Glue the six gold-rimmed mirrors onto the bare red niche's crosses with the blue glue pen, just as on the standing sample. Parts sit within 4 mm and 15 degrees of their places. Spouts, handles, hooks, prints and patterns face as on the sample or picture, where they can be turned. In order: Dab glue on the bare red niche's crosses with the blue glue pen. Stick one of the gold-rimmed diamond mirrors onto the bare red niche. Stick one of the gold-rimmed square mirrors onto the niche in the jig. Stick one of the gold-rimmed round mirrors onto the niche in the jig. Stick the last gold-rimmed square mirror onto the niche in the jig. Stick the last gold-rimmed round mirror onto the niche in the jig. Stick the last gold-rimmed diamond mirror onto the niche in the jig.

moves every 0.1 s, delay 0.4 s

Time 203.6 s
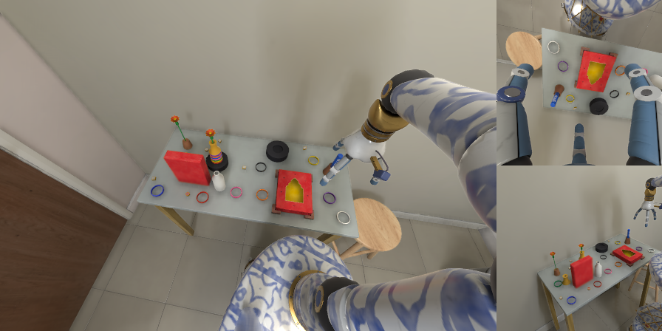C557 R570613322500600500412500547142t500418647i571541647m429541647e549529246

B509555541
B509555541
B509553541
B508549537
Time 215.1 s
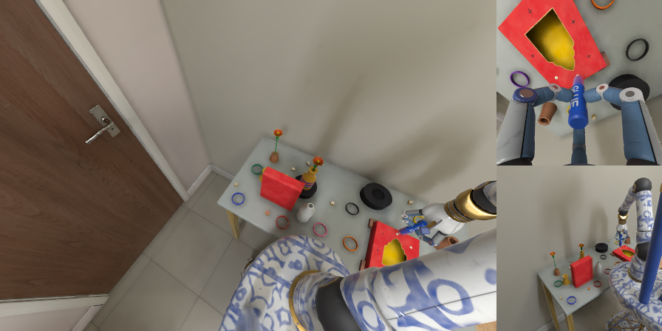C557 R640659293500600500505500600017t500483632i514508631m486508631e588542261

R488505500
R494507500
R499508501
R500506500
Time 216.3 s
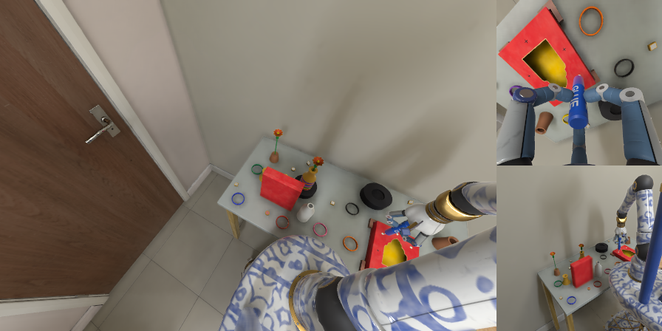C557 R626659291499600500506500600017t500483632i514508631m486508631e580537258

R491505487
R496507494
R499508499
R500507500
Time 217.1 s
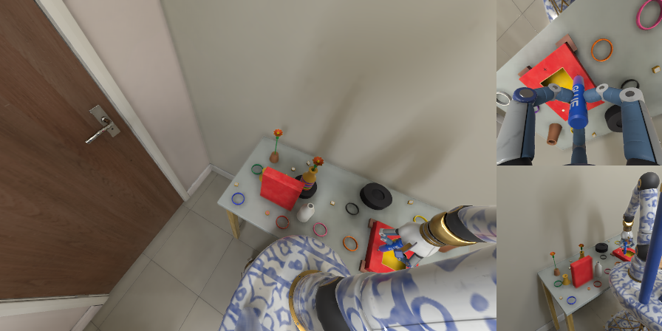C557 R618662279499600500505500600017t500482632i514508631m486508631e575534253

R508494473
R509497465
R509501464
R508502470
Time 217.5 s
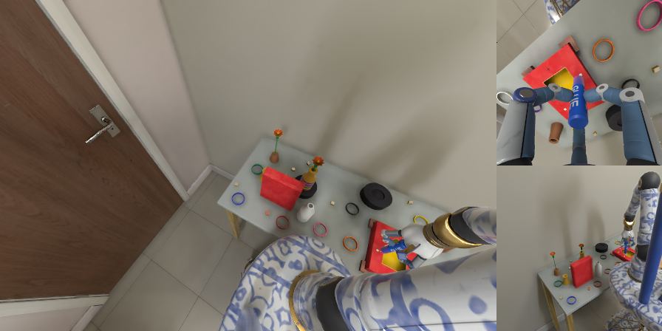C557 R619659275499600500505500600017t500482632i514508631m486508631e572533251

R505502483
hold
R500500499499500500500
hold
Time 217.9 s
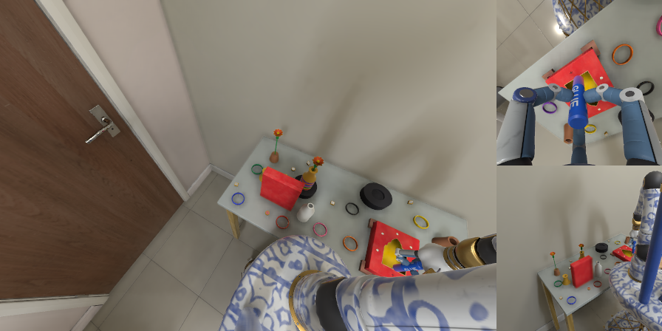C557 R623658261499600501505499600017t500482632i514508631m486508631e573533247

hold
R500503501
R500506501
R500507500
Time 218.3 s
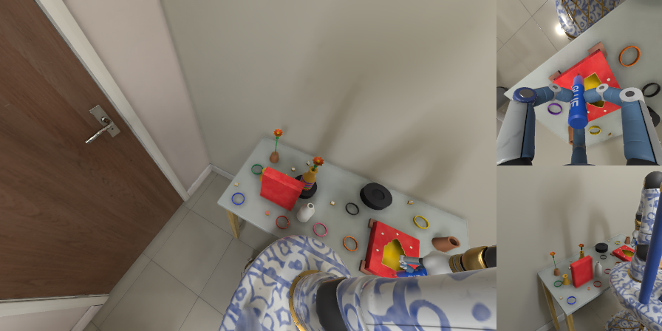C557 R623659259499600500505500600017t500482632i514508631m486508631e573533247

R500506500
R500500500
R501493500
R507491502
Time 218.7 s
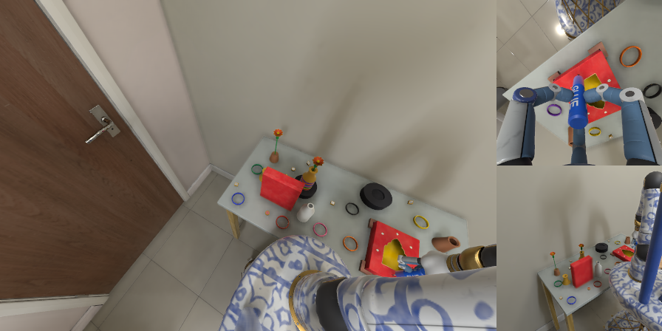C557 R623661260499600500505500600017t500482632i514508631m486508631e575534247

R516492504
R527495508
R535498509
R534500509
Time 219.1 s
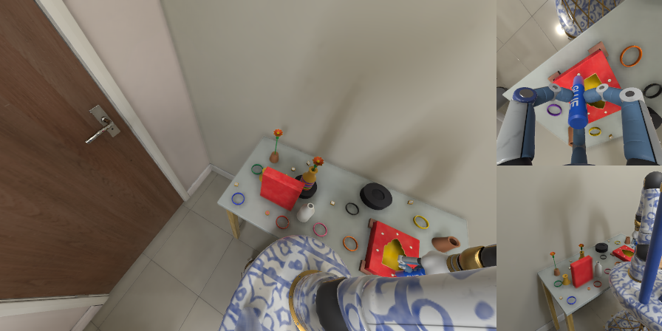C557 R626659260499600500505500600017t500482632i514508631m486508631e575534247

R528502507
R516505505
R507507502
R502507500
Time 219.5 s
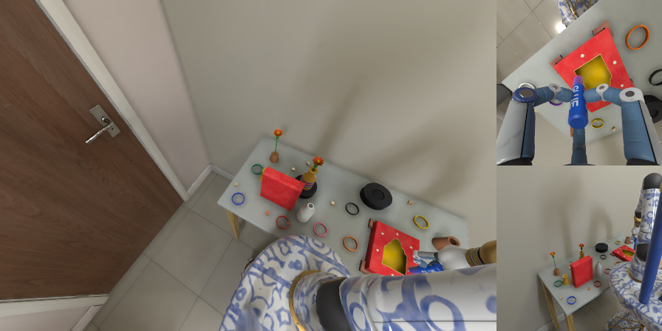C557 R639658264499600500505500600017t500482632i514508631m486508631e583537249

R500507500
R500500500
R500492500
R503483501
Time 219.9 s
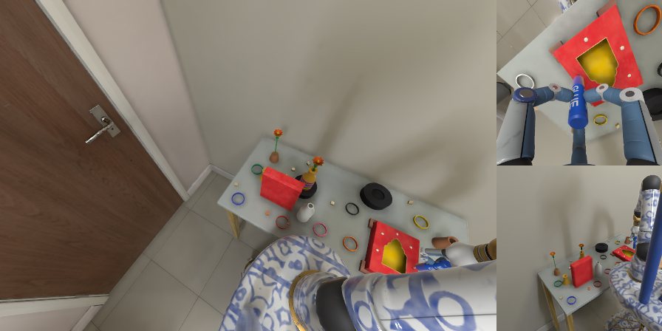C557 R643661265499600500505500600017t500482632i514508631m486508631e588540250

R508477504
R519475509
R530476514
R538480518
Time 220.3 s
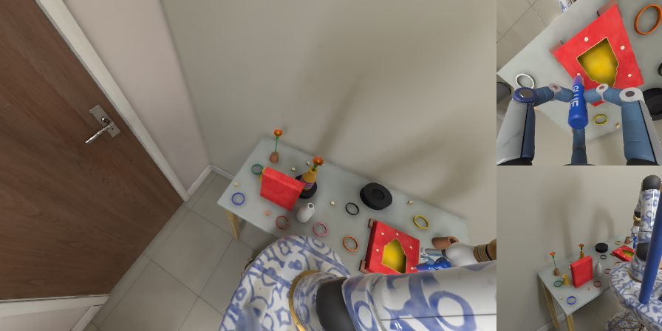C557 R643658265499600500505500600017t500482632i514508631m486508631e586539250

R543484520
R545489521
R545494521
R545499521
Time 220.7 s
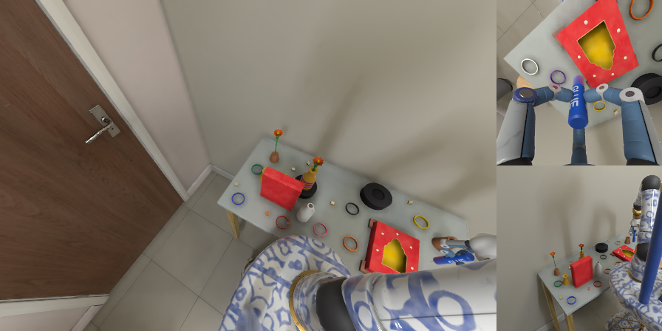C557 R655648271499600500505500600017t500482632i514508631m486508631e590541252

R543505520
R534513516
R525519511
R514518506
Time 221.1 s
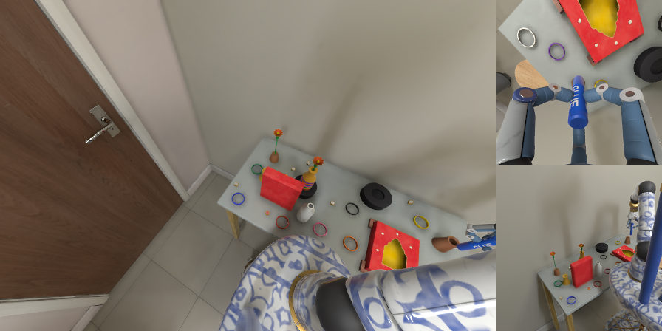C557 R677645281498600500505500600017t500482632i514508631m486508631e604552257

R506515502
R501508500
hold
R500499500
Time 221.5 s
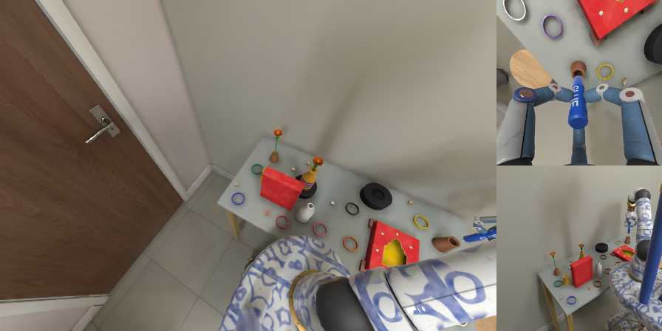C557 R686652286498600500506500600017t500482632i514508631m486508631e613564261

hold
R500501500
R500507500
R500515500
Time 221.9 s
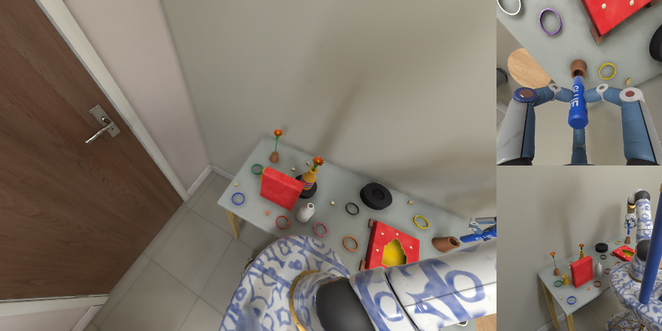C557 R687654286499600500506500600017t500482632i514508631m486508631e614565261

R500520500
R500522500
R500520499
R500517499
R500512500
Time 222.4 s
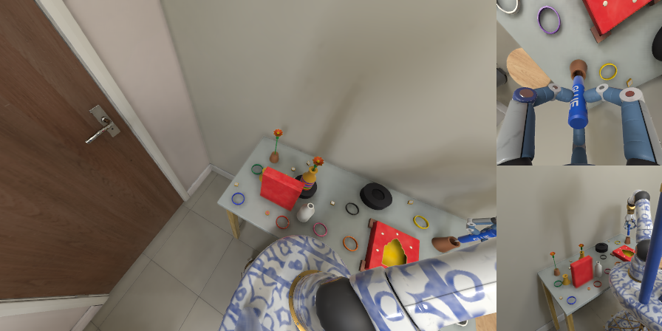C557 R687660286499600500506500600017t500482632i514508631m486508631e615567262

R500507500
R500503500
hold
hold
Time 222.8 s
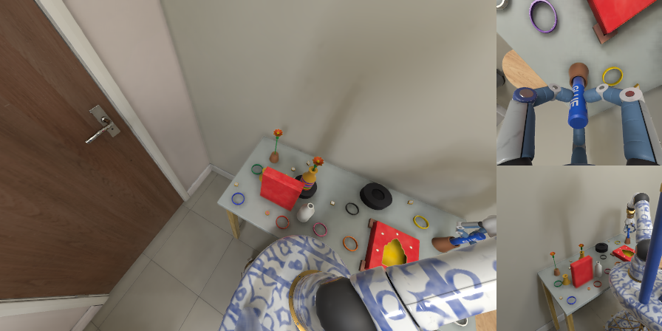C557 R687667286499600500506500600017t500482632i514508631m486508631e617570262

Rt500505498i492495495m509495494
Rt500502499i497498498m503498498
Rt500499500i500501500m499500500
Ri501501500m499501500
Rt500498500i502501500m499501500
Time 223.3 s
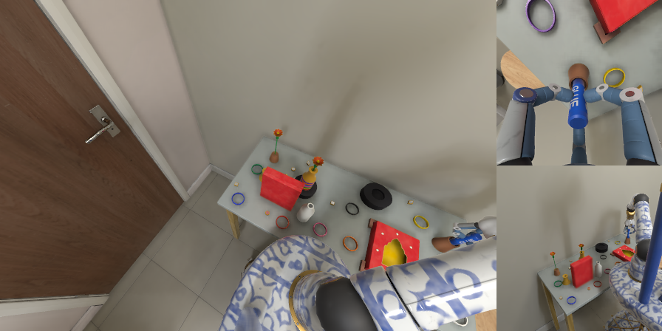C557 R687668286499600500506500600017t500482632i514508631m486508631e617570262

Rt500498499m498501499
Rt500495500i505503500m495503500
Rt500496500
hold
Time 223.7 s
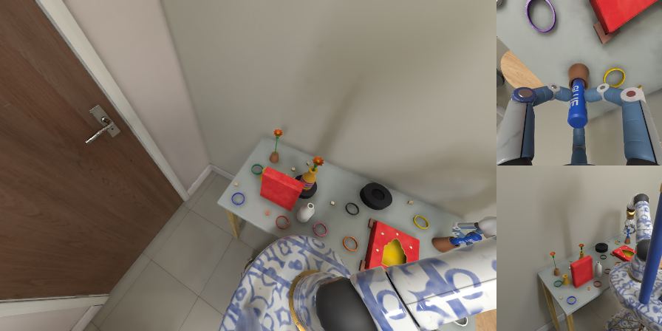C557 R687668286499600500506500600020t500481632i515509632m485508632e617570262

hold
R500499500
R500493500
R500486500
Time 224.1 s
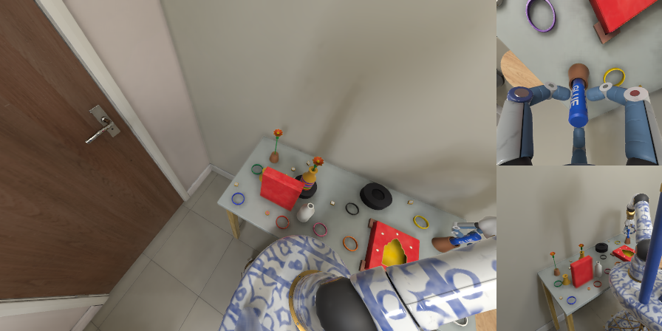C557 R687668286499600500506500600030t500476632i519511632m480511632e617570262

R499479500
R500474500
R499469501
R497466503500498500500
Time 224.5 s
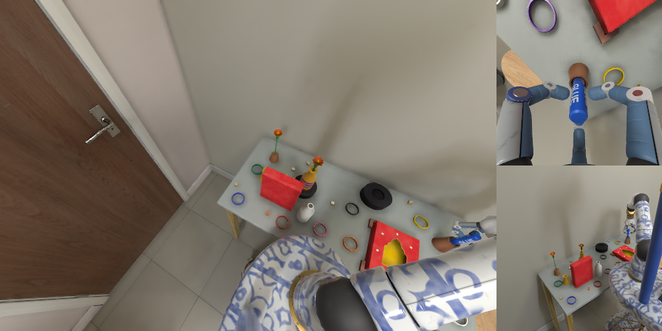C557 R687665286499600500506500600031t500476632i520512632m480512632e616569262

R490471507500495500500
R483477512500492500500
R474484520500488500500
R467491526500484501500
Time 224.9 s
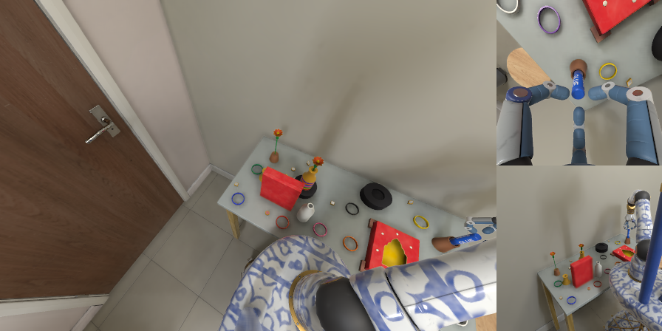C557 R686650287500600500503500600032t500476632i520512632m480512632e613564261

R464496527500482501500
R464500527500482500500
R464502527500482500500
R464503528500482501500
